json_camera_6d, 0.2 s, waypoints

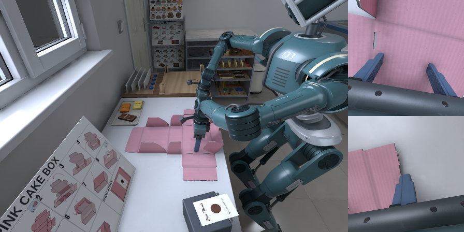R 131 -52 1204, -26 81 52, 3 -53 85, 0. L 104 124 955, -10 83 55, 6 -54 84, 85. Base. Camera 641, -4 -84 -54
{"right": {"position": [0.131, -0.052, 1.204], "rotation": [-0.965, -0.234, -0.115, 0.028, -0.531, 0.847], "gripper": 0.000}, "left": {"position": [0.104, 0.124, 0.955], "rotation": [-0.993, -0.114, -0.004, 0.060, -0.544, 0.837], "gripper": 0.085}, "base": [0.000, 0.000, 0.000]}

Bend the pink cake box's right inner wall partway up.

{"right": {"position": [0.128, -0.060, 1.183], "rotation": [-0.965, -0.236, -0.117, 0.002, -0.449, 0.894], "gripper": 0.000}, "left": {"position": [0.104, 0.134, 0.961], "rotation": [-0.993, -0.118, 0.003, 0.068, -0.551, 0.831], "gripper": 0.085}, "base": [0.000, 0.000, 0.000]}
